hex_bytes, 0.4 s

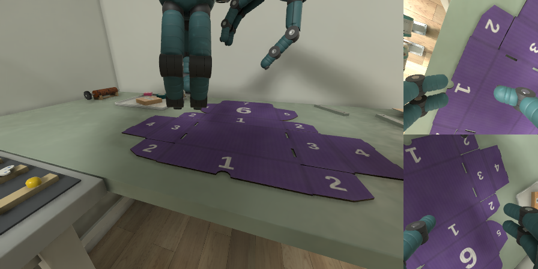R 87 -28 343, -49 86 11, -67 -45 59, 82, tips 0 -52 146, 12 47 147, -12 47 147. L -18 44 207, -4 99 13, -5 -13 99, 49, tips 0 34 132, 12 -32 132, -12 -32 132. Base. Head 13 25. Camera 951, 0 42 91, 100 0 0

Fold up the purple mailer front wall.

62286498469385292371F80083A8008007B98008007B98007B27B38FB8008008009B5800800800800800800800800800800800800800800
